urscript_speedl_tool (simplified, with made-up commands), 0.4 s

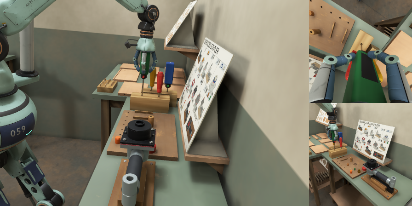R -28 267 1091, -1 100 -1, 7 1 100, 37, tips 0 -22 145, 25 13 145, -26 14 146. Base. Camera 466, 3 37 93, 100 -8 0

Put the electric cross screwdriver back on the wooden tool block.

speedl(in_tool([-0.001, 0.002, 0.017, 0.00, 0.00, 0.00]), a=5)
rq_move(215)
set_thumb([0.000, 0.000, 0.000])
set_index([0.000, 0.000, 0.000])
set_middle([0.000, 0.000, 0.000])
set_base([0.000, 0.000, 0.000])
